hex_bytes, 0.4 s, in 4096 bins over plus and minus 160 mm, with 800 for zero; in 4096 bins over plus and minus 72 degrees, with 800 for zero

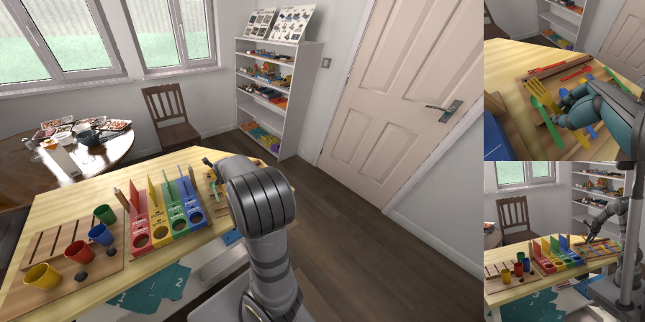R -102 552 524, -54 84 10, 58 28 76, 9, tips 13 28 105, 18 50 106, 3 49 105. Base. Head -33 39. Camera 661, 0 63 77, 100 0 0

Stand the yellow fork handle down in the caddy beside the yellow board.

9345FA82683997571DFFF800800800800800800800800800800800800800800
